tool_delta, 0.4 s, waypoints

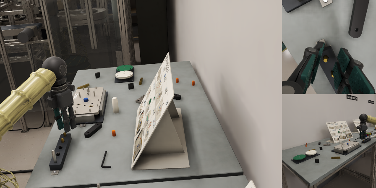R -339 602 1077, 1 100 0, 77 0 -64, 29. Base. Camera 672, -3 42 91, 100 8 0

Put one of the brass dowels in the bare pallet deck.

R499498525499500501500 B500500500
